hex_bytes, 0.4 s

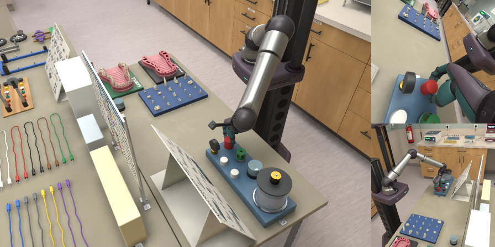R 138 842 815, 0 100 0, -10 0 100, 34, tips 6 23 124, 25 70 125, 8 72 125, -10 40 58, -22 40 53. Base. Camera 923, -3 67 74, 100 5 0

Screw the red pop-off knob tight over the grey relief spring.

8047FC64880080080028C84B6D180F7F49308037F692180480280F8388097E782B800800800
